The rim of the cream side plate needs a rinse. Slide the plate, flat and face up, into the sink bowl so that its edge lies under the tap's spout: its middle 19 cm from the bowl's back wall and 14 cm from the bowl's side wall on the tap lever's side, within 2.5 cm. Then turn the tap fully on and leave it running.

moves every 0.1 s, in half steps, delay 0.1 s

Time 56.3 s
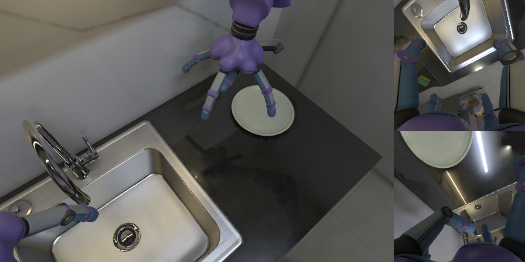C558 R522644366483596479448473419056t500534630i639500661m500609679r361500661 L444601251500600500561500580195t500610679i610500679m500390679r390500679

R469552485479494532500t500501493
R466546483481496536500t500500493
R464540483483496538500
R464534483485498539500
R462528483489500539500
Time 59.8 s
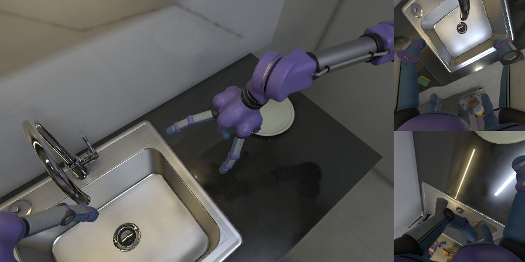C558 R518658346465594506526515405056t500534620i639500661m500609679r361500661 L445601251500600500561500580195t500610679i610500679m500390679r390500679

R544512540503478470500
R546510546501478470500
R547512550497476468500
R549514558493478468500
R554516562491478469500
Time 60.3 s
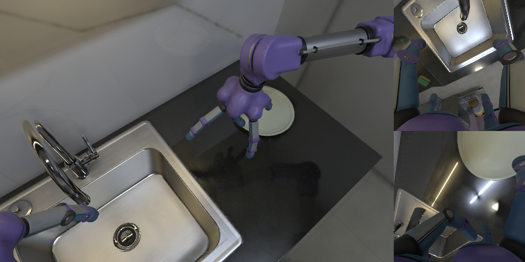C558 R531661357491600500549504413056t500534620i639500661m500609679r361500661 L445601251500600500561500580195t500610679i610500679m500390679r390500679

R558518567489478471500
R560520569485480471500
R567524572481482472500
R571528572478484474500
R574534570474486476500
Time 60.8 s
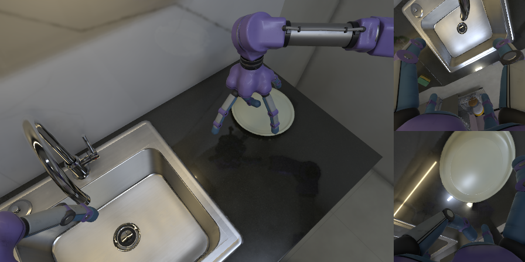C558 R548666375517597485563478426056t500534620i639500661m500609679r361500661 L445601251500600500561500580195t500610679i610500679m500390679r390500679

R574536564474488480500
R562532547479492484500
R547524530485496489500
R525514516
hold
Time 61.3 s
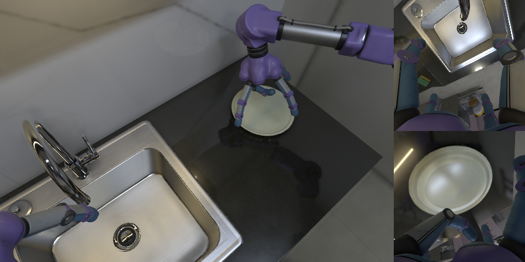C558 R563673385529591470565458436056t500534620i639500661m500609679r361500661 L445601252500600500561500580195t500610679i610500679m500390679r390500679

R502500502502500498500
hold
hold
R500514500
R502530500
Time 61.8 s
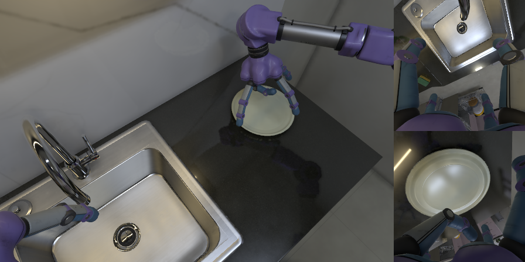C558 R563674385530591470564458436056t500534620i639500661m500609679r361500661 L445601251500600500561500580195t500610679i610500679m500390679r390500679

R504546502
R504552502
R502546500
R500534500
hold
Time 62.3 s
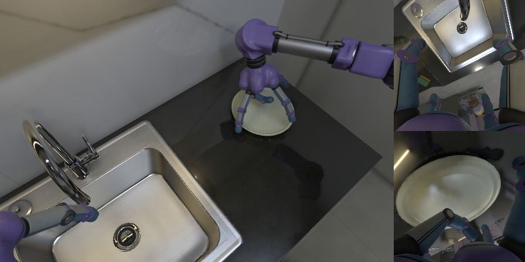C558 R564685385530590470564457436056t500534620i639500661m500609679r361500661 L445601251500600500561500580195t500610679i610500679m500390679r390500679

R500506500
hold
hold
Ri492500506r508500506
Ri487500509r513500509
Ri483500510r517500510
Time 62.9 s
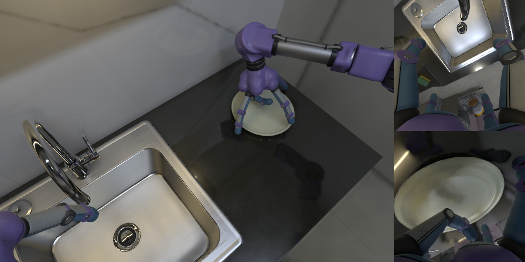C558 R564686385530591470564458436056t500534620i635500664m500609679r365500664 L445601251500600500561500580195t500610679i610500679m500390679r390500679

Ri482500510r518500510
Ri482500508r518500508
Ri482500508r518500508
Ri482499507r518499507
Ri482497507r519498507
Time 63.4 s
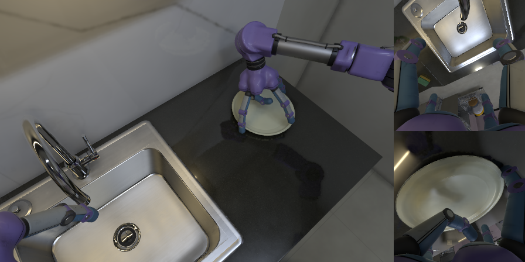C558 R563685386530591470564458436056t500534620i619501673m500609679r381501673 L445601251500600500561500580195t500610679i610500679m500390679r390500679

Ri482497507r518497507
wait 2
R500492500
R500478500
R500460500
R500452500
R500458500
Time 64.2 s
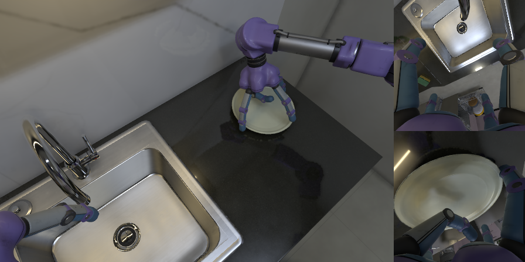C558 R563680385530591471564458436056t500534620i618498674m500609679r382498674 L445601251500600500561500580195t500610679i610500679m500390679r390500679

R500470500
R500482500
hold
hold
hold
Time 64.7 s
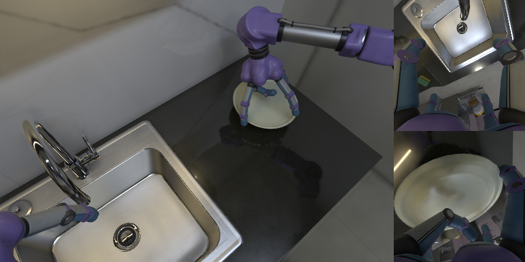C558 R563674385530591470564458436056t500534620i618498674m500609679r382498674 L445601251500600500561500580195t500610679i610500679m500390679r390500679

R489500491500508500500
R478498478500516500500
R465498465500526500500
R456500456500532500500
R449500450500536500500
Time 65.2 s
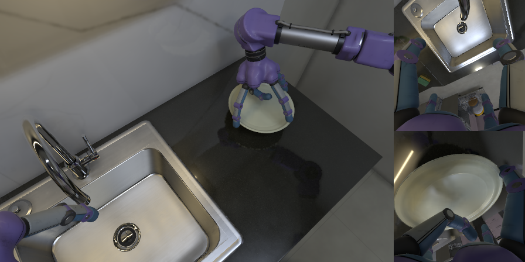C558 R557674378525591466552458426056t500534620i618498674m500609679r382498674 L445601251500600500561500580195t500610679i610500679m500390679r390500679

R447500448500538500500
R447500448498538500500
R447500448498538500500
R445498449500538502500
R447498448500538502500
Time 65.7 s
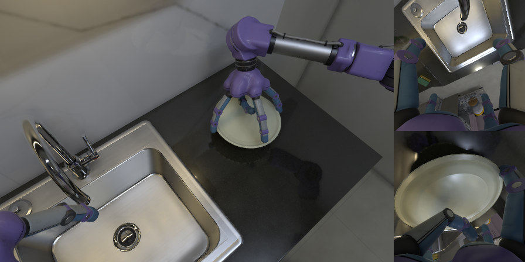C558 R542674365511591459523458412056t500534620i618498674m500609679r382498674 L445601251500600500561500580195t500610679i610500679m500390679r390500679

R447500446500538502500
R447500446498538500500
R447498446498538500500
R447498448500538502500
R447500448500538502500
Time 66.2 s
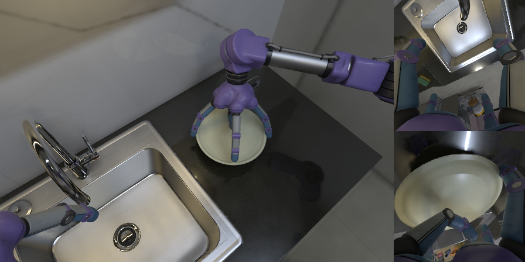C558 R528674350497591458492458410056t500534620i618498674m500609679r382498674 L445601252500600500561500580195t500610679i610500679m500390679r390500679

R447500448500536502500
R447498446500536502500
R447498446500538500500
R447498446500538500500
R447500446500538502500
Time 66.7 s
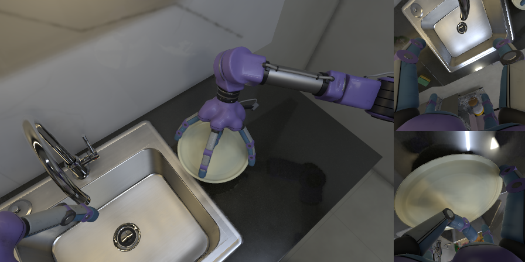C558 R513674337483591462461458418056t500534620i618498674m500609679r382498674 L445601251500600500561500580195t500610679i610500679m500390679r390500679

R449500446500538502500
R449498446500538502500
R447498444500538500500
R447500444500538500500
R447500444500538502500
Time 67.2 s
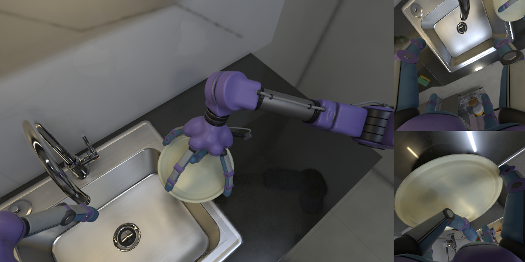C558 R499674322471591470435458437056t500534620i618498674m500609679r382498674 L445601251500600500561500580195t500610679i610500679m500390679r390500679

R447498446500538502500
R447498446502538500500
R447500444502536500500
R447500444500536500500
R447500446500538500500
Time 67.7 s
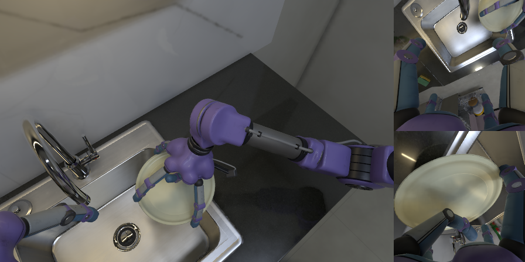C558 R485674308462591482417458462056t500534620i618498674m500609679r382498674 L445601251500600500561500580195t500610679i610500679m500390679r390500679

R447498444502538500500
R447500444502538502500
R447512444502538502500
R449530448502536500500
R462558461502526500500
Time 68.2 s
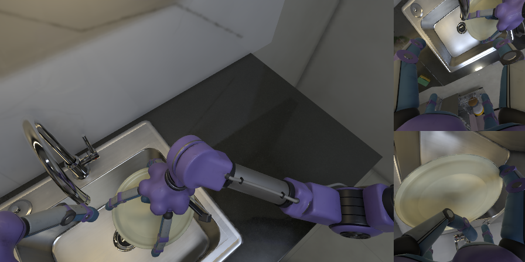C558 R470677295458591496409458493056t500534620i618498674m500609679r382498674 L445601251500600500561500580195t500610679i610500679m500390679r390500679

R480586478502514502500
R493604493502506502500
R500608498
R502608502
R504606502
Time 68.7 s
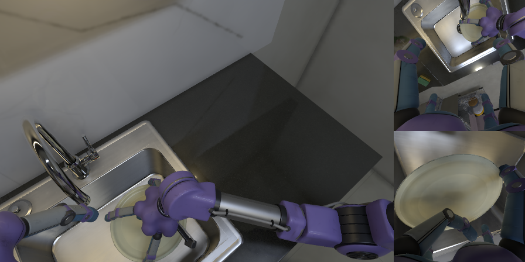C558 R467702292458591500409458499056t500534620i618498674m500609679r382498674 L445601251500600500561500580195t500610679i610500679m500390679r390500679

R504604502
R504598502
R504580504
R502558502
R502538502
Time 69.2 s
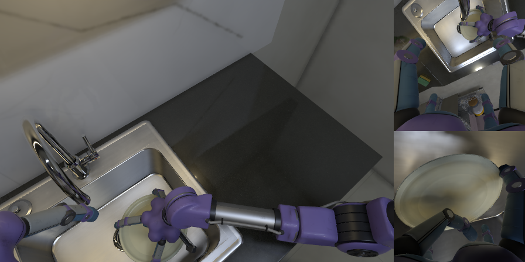C558 R467724292458591500409458499056t500534620i618498674m500609679r382498674 L445601252500600500561500580195t500610679i610500679m500390679r390500679

R502526502
R502514502
hold
hold
Ri513500492r487500492
Ri515500492r485500492
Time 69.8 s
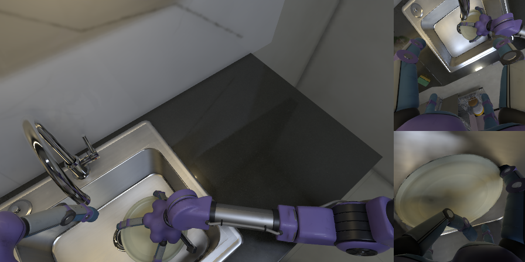C558 R468728292458591500409458499056t500534620i619499673m500609679r381498673 L445601251500600500561500580195t500610679i610500679m500390679r390500679

Ri516499491r484499491
Ri512500492r488500492
Ri506501495r493501495
Ri502502498r497502498
Rr500501500
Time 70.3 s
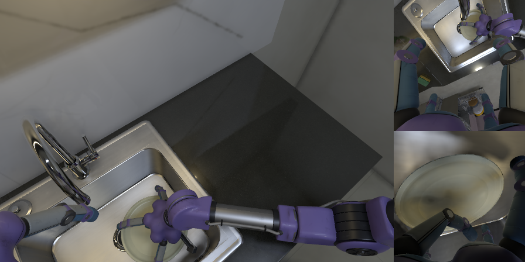C558 R468728292458591500409458499056t500534620i637500662m500609679r363500663 L445601251500600500561500580195t500610679i610500679m500390679r390500679

Rr501501501
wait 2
R500480500
R500454500
R500424500
R500408500
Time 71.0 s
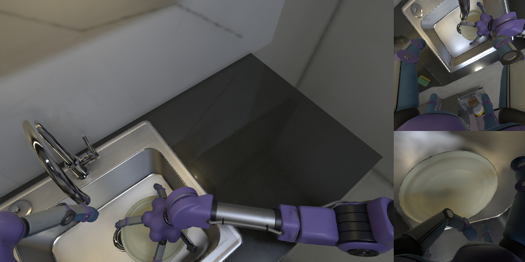C558 R468719292457590500410457499056t500534620i637500662m500609679r363500663 L445601251500600500561500580195t500610679i610500679m500390679r390500679

R498396502502498500500
R497392506504496502500
R493390513508492501500
R492392519514488503500
R488400525521484506500
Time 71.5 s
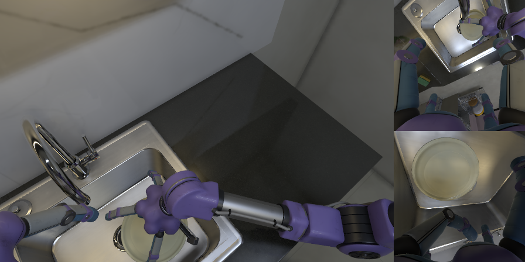C558 R467691295455589503411456491056t500534620i637500662m500609679r363500663 L445601251500600500561500580195t500610679i610500679m500390679r390500679

R487412531525480508500
R485432535527478510500
R485448537529478510500
R487462537529478510500
R487468537529478512500
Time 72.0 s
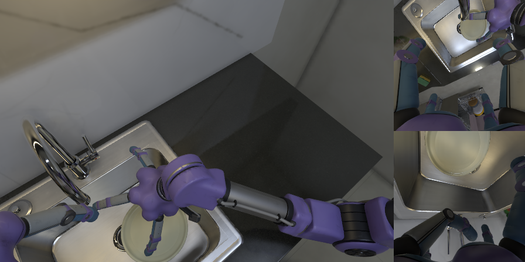C558 R463673304446583514419454463056t500534620i637500662m500609679r363500663 L445601251500600500561500580195t500610679i610500679m500390679r390500679

R487472537529478512500
R487472537529476512500
R487472537529476512500
R489474537529478512500
R489472537529478512500
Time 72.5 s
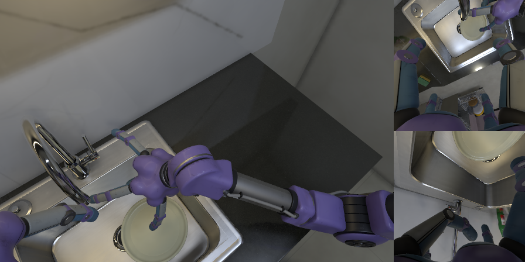C558 R459665314434572522435461435056t500534620i637500662m500609679r363500663 L445601251500600500561500580195t500610679i610500679m500390679r390500679

R487472537529478512500
R487472539529478512500
R487472537527478512500
R487472537527478512500
R487472539529478512500
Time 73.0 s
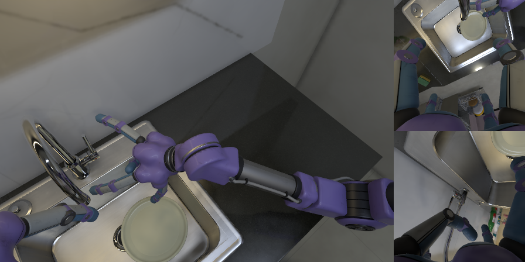C558 R455658324423559524454475415056t500534620i637500662m500609679r363500663 L445601252500600500561500580195t500610679i610500679m500390679r390500679

R487474539529478512500
R489474539527476512500
R489474537527478510500
R489474535525480510500
R490480527519484508500
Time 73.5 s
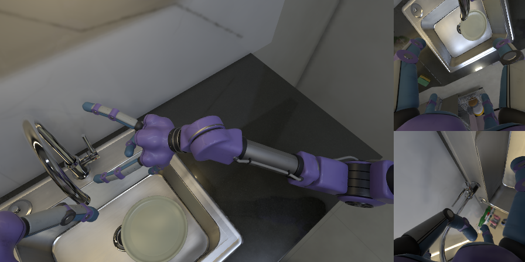C558 R451650334414546521473495404056t500534620i637500662m500609679r363500663 L445601251500600500561500580195t500610679i610500679m500390679r390500679

R494486519513488507500
R497492508
R500498502502498502500
hold
hold
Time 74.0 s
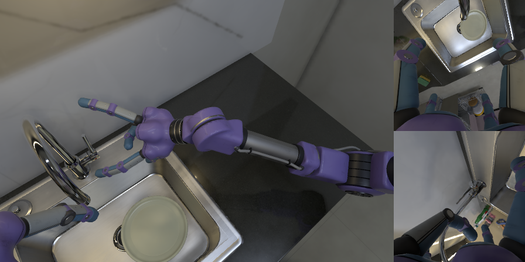C558 R451648336411542519479500402056t500534620i637500662m500609679r363500663 L445601251500600500561500580195t500610679i610500679m500390679r390500679

Rt500500499i499500501r501500500
Rt500502505i493501506m500490504r514500510
Rt500504520i453502525m500469511r546502524
Rt500500532i423504528m499443512r575503527
Rt500495530i413504519m499432506r583503517
Rt500491519i442503506m499453501r557502506
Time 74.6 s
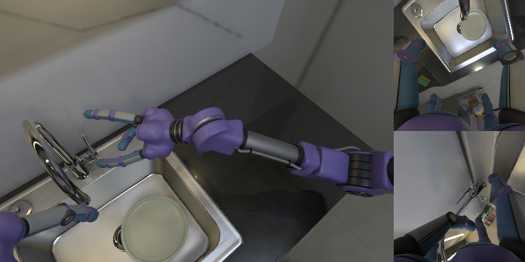C558 R451648336411542519479500402005t500534652i570504691m499559692r430503691 L445601251500600500561500580195t500610679i610500679m500390679r390500679

Rt500497505
Ri489501499m500497500r513500498
Rt500497503i488499495m500490495r512499495
Rt500486511i485497482m501490482r513498481
Rt500480515i490496460m501492459r507497460
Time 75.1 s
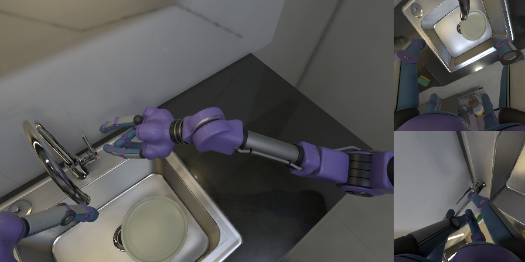C558 R451648336411542519479500402000t500526662i529504685m499530685r471503684 L445601251500600500561500580195t500610679i610500679m500390679r390500679

Rt500476516i504496450m501500449r499497450
Rt500482511i511498462m500501458r490499463
Rm500503480
Rt500494503i505500494m500506497r494500494
Rm500503497
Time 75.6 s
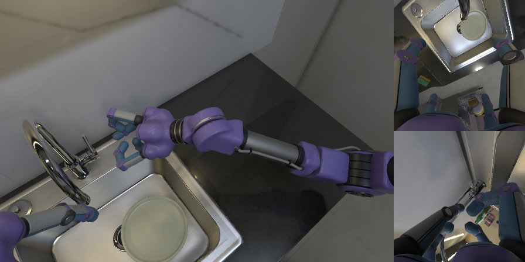C558 R451648336411542519479500402010t500503677i533500633m500533636r467500633 L445601251500600500561500580195t500610679i610500679m500390679r390500679

R496500502
R481506510
R460512520
R436518530
R423522537
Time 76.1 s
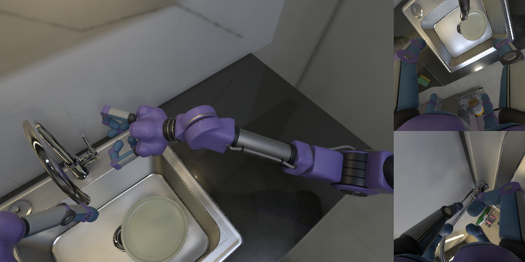C558 R443650340411542519479500402014t500500679i534500632m500534632r466500632 L445601251500600500561500580195t500610679i610500679m500390679r390500679

R414522532
R415520517
R427510490
R443504469
R474500456
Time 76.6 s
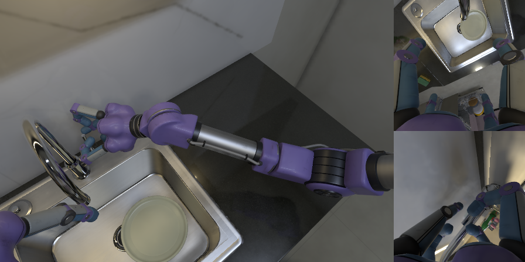C558 R423654342411542518479500402014t500500679i534500632m500534632r466500632 L445601251500600500561500580195t500610679i610500679m500390679r390500679

R504500453
R524502454
R530504455
R534512453t500506497
R534520457
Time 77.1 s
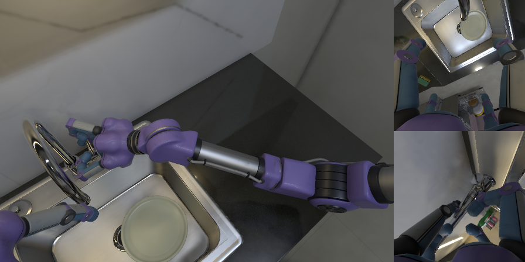C558 R428655330411542519479500402020t500494681i534500632m500534632r466500632 L445601252500600500561500580195t500610679i610500679m500390679r390500679

R529526461t500508496 L500500500
R521524470t500509495
R509506493t500509495
R501484516t500509495
R515470535t500509495
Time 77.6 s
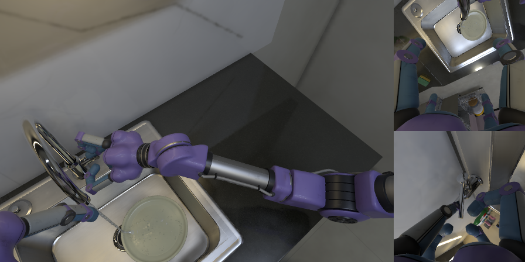C558 R431657327411542519479500402012t500502677i534500632m500534632r466500632 L445601251500600500561500580195t500610679i610500679m500390679r390500679

R536460545t500502499
R560464541t500497502
R575468528t500495503 L500500500
R587470508
R592470492
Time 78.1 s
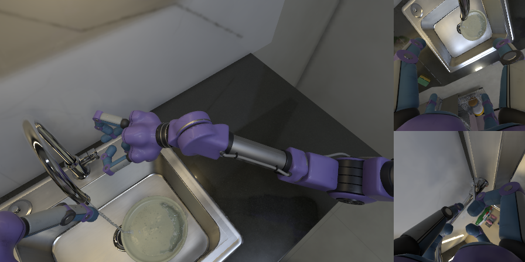C558 R448647335411542519479500402013t500501678i534500632m500534632r466500632 L445601252500600500561500580195t500610679i610500679m500390679r390500679

R595470482
R593470480
R589472482
R579474483
R561480487
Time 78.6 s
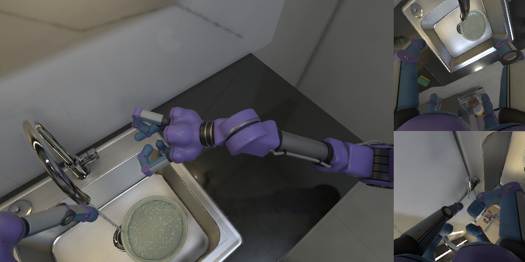C558 R471640330411542519479500402014t500501678i534500632m500534632r466500632 L445601251500600500561500580195t500610679i610500679m500390679r390500679

R541486490
R522494496
hold
R500500500
hold
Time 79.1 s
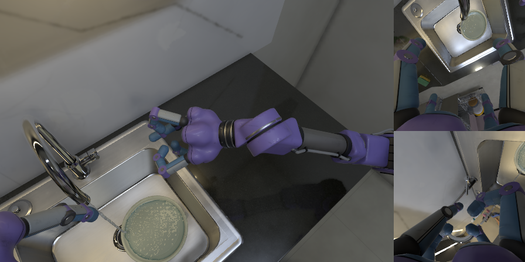C558 R477638329411542519479500402014t500501678i534500632m500534632r466500632 L445601251500600500561500580195t500610679i610500679m500390679r390500679

hold
hold
hold
hold
hold
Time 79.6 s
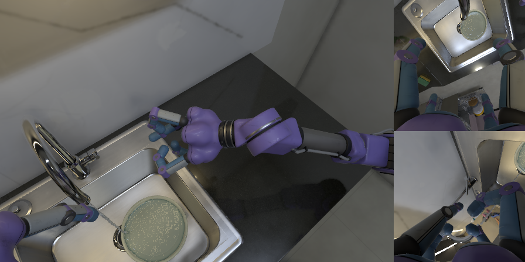C558 R477638329411542519479500402014t500501678i534500632m500534632r466500632 L445601251500600500561500580195t500610679i610500679m500390679r390500679

hold
hold
hold
hold
hold
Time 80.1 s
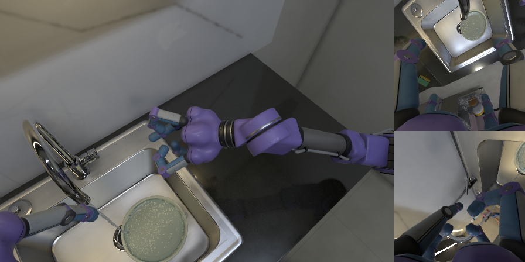C558 R477638329411542519479500402014t500501678i534500632m500534632r466500632 L445601251500600500561500580195t500610679i610500679m500390679r390500679

hold
hold
hold
hold
hold
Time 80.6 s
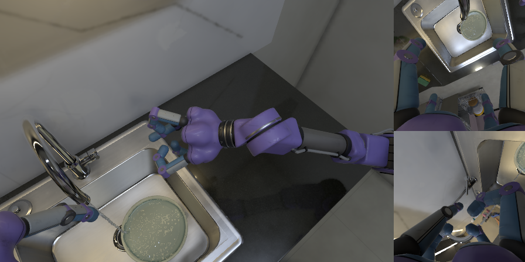C558 R477638329411542519479500402014t500501678i534500632m500534632r466500632 L445601251500600500561500580195t500610679i610500679m500390679r390500679

hold
hold
hold
hold
hold
